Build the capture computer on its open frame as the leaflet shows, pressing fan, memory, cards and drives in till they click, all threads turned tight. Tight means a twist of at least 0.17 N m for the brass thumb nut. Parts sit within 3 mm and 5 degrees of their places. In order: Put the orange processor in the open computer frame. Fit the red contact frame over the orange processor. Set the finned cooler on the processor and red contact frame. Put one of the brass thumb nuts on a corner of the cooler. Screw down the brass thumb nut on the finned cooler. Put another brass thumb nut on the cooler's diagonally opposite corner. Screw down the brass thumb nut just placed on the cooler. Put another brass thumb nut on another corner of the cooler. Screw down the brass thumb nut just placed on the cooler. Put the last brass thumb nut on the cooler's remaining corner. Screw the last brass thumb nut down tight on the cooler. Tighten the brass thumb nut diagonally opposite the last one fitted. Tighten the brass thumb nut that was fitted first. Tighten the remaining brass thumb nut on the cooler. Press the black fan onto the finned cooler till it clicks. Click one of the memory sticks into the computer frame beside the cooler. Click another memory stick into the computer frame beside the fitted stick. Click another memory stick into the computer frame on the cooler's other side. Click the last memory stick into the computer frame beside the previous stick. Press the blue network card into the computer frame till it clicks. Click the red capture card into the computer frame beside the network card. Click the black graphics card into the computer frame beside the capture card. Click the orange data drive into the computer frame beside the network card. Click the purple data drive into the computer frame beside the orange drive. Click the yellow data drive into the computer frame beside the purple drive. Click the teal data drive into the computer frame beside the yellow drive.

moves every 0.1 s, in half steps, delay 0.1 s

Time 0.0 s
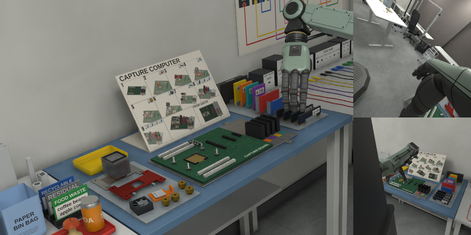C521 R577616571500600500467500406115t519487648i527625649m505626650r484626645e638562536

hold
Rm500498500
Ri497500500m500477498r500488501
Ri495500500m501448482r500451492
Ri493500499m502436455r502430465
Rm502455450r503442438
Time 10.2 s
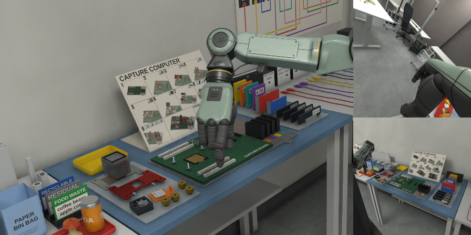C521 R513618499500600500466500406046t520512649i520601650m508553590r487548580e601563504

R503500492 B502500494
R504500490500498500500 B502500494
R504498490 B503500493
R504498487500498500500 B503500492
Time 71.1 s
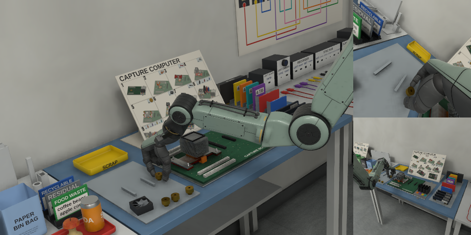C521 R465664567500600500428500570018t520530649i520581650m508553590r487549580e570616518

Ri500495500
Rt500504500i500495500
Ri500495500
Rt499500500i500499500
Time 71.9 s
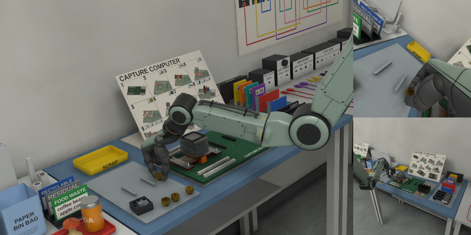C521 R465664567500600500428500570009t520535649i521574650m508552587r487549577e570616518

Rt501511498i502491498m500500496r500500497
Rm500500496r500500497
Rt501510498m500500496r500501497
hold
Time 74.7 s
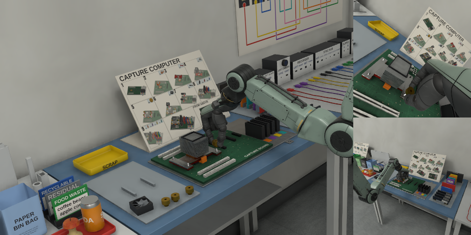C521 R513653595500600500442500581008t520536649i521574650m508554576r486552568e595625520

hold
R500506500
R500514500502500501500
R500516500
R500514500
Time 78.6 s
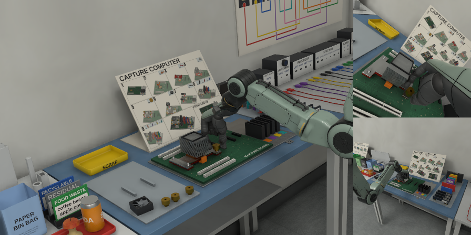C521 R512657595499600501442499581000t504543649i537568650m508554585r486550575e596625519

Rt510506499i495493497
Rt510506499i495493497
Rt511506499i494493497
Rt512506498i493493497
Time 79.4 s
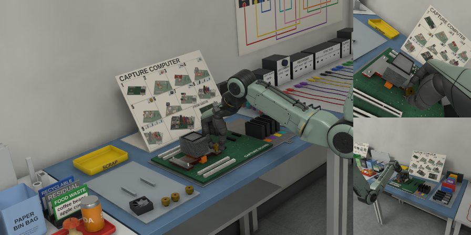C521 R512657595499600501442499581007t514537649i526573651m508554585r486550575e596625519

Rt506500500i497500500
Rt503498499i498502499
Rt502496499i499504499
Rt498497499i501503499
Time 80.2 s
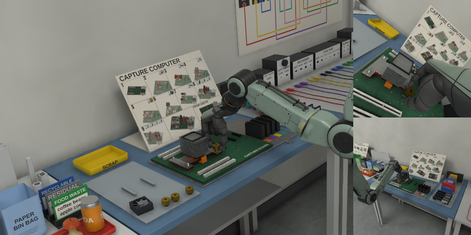C521 R512657595499600501442499581014t512533649i529578650m508554585r486550575e596625519

Rt500510500i501491499
Rt507511500i495489498
Rt509511499i493489497
Rt510507500i495493498
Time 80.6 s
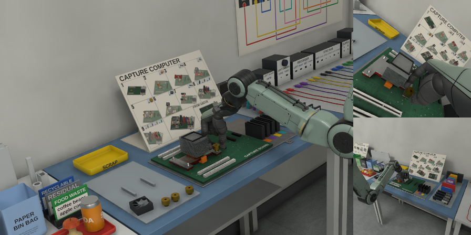C521 R512657595499600501442499581000t505543649i536567650m508554585r486550575e596625519

Rt510506499i495493497
Rt511506499i495493497
Rt512507498i494493497
Rt512507497i493492496
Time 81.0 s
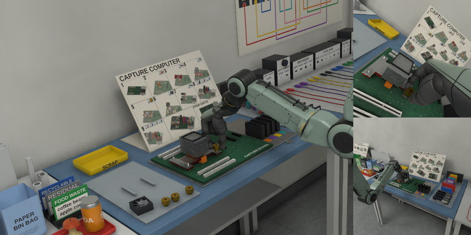C521 R512657595499600501442499581001t508541649i533569651m508554585r486550575e596625519

Rt512509497i493492496
Rt511510496i494491496
Rt510511497i496490497
hold
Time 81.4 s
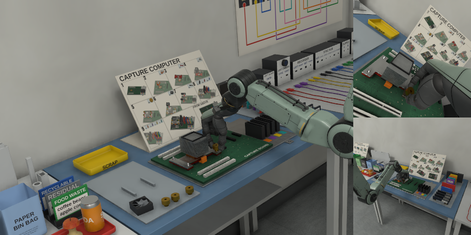C521 R513657595499600501442499581007t517537649i524573651m508554585r486550575e596625519

Rt503498500i499502500
Rt501495500i499505500
hold
Rt494498500i505502500
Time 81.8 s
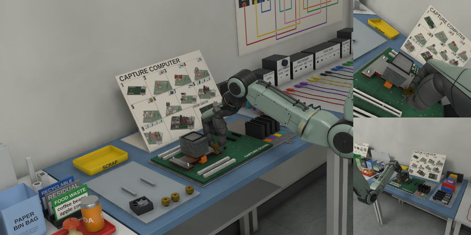C521 R513657595499600501442499581011t521535649i521576651m508554585r486550575e596625519

Rt487502500i512498500
Rt483507500i515494500
Rt488509500i512492500
Rt496509499i504491499
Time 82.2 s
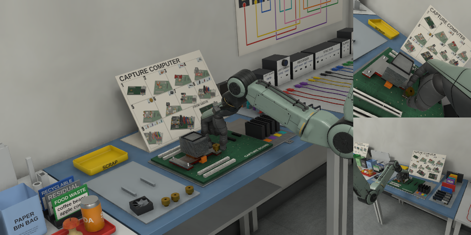C521 R512657595499600501442499581011t509535649i532576651m508554585r486550575e596625519

Rt505510499i497490498
Rt509511499i494488497
Rt510506500i495492498
hold
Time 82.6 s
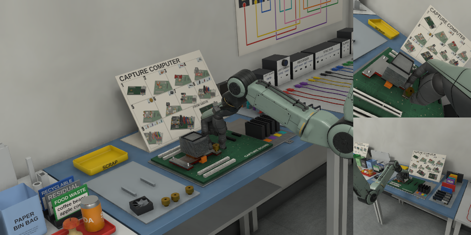C521 R512657595499600501442499581000t506543649i535567650m508554585r486550575e596625519

Rt510506499i495493497
Rt511506498i494493497
Rt512506497i493493496
Rt513507497i493493496
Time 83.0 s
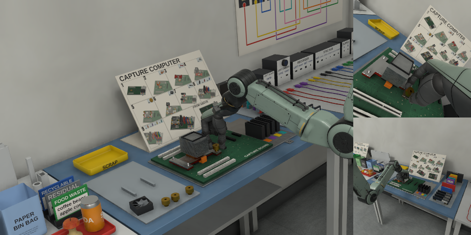C521 R512657595499600501442499581001t508541649i533569651m508554585r486550575e596625519

Rt513509497i493492496
Rt512511497i494490497
Rt510512497i497489497
Rt505500500i498500500
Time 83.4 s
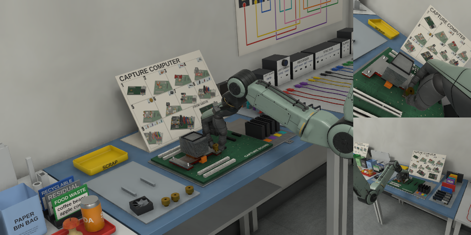C521 R512657595499600501442499581008t517536649i523574651m508554585r486550575e596625519

Rt503497500i500503500
Rt502496500i500504500
Rt497497499i503503499
Rt489500499i509500499
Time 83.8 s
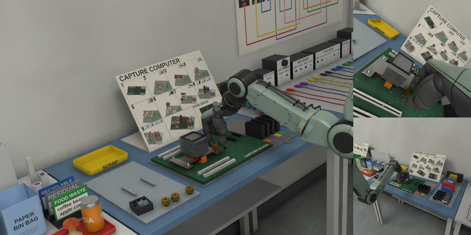C521 R513657595499600501442499581013t522533649i521577651m508554585r486550575e596625519

Rt484505500i514495500
Rt485509500i514492500
Rt492509500i507491500
Rt501510500i499490499
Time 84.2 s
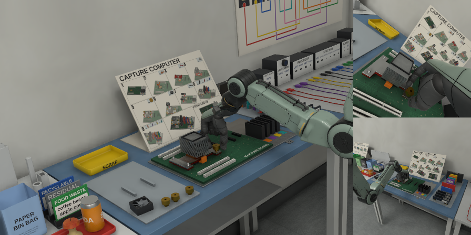C521 R512657595499600501442499581008t506536649i535574651m508554585r486550575e596625519

Rt508511499i494489497
Rt509511499i494489497
Rt510506499i495493497
Rt511506499i495493497
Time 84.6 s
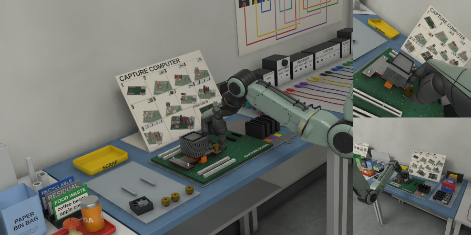C521 R512657595499600501442499581000t505544649i535567650m508554585r486550575e596625519

Rt511506499i494493497
Rt512507498i494493497
Rt512508497i494492496
Rt512509496i494491496
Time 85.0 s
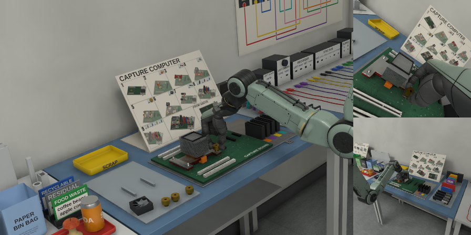C521 R512657595499600501442499581003t510540649i531571651m508554585r486550575e596625519

Rt511510497i494490497
Rt510511497
hold
Rt503498500i499503500
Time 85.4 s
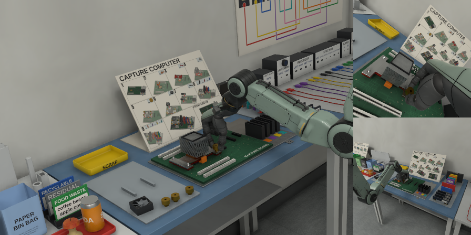C521 R513657595499600501442499581008t519537649i522574651m508554585r486550575e596625519

Rt502495500i499505500
R498500499t499495499i500505499
Rt492498500i506502500
Rt486503500i513497500
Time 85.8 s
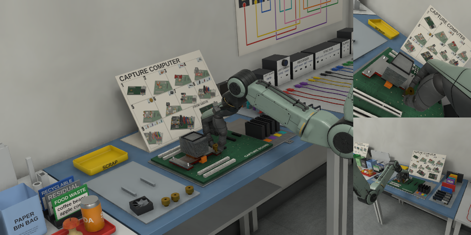C521 R512657595499600501442499581014t522533649i521578651m508554585r486550575e596625519

Rt483508500i515493500
Rt489509500i510491500
Rt498510500i502491499
Rt506511499i496489498
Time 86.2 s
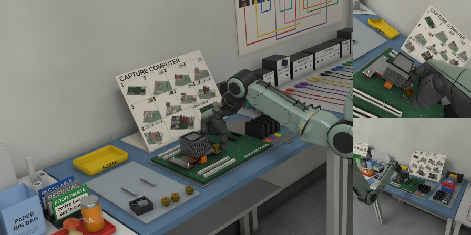C521 R512657595499600501442499581005t504538649i537572651m508554585r486550575e596625519

Rt510511499i494489497
Rt510506499i495493497
Ri495493497
Rt511505499i495494497
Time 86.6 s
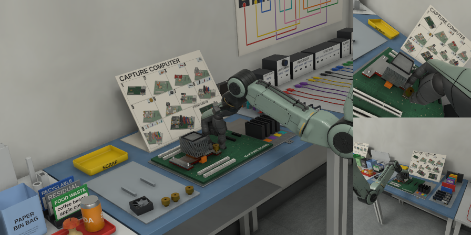C521 R512657595499600501442499581000t506544649i535567651m508554585r486550575e596625519

Rt511506498i494493497
Rt512507498i493493497
Rt513508497i493492496
Rt513509497i494491496
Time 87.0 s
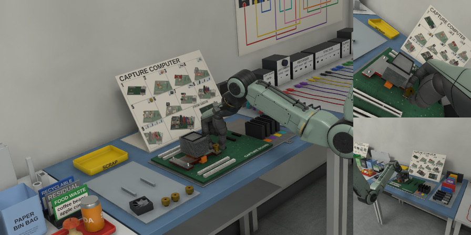C521 R512657595499600501442499581004t510539649i530571651m508554585r486550575e596625519

Rt512511497i496490497
Ri498489497
Rt504500500i498501500
Rt502496500i498504500
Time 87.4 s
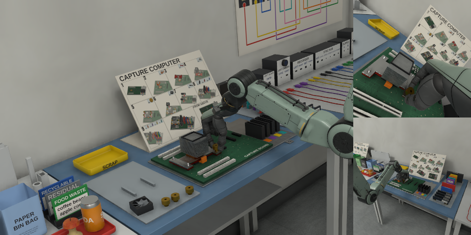C521 R512657595499600501442499581009t520536649i522574651m508554585r486550575e596625519

Ri499504499
Rt496497499i504503499
Rt488501500i511499500
Rt483506500i515495501
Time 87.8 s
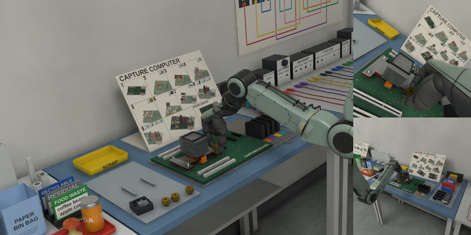C521 R512657595499600501442499581014t521533649i522578650m508554585r486550575e596625519

Rt485509500i513492500
Rt494509499i505491499
Rt504510499i498490498
Rt509511499i494489497
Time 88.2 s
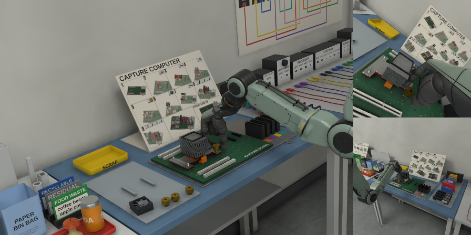C521 R512657595499600501442499581003t503540649i538571650m508554585r486550575e596625519

Rt510507500
Rt510507500i495492498
Rt510506499i495493498
Rt511506498i494493497
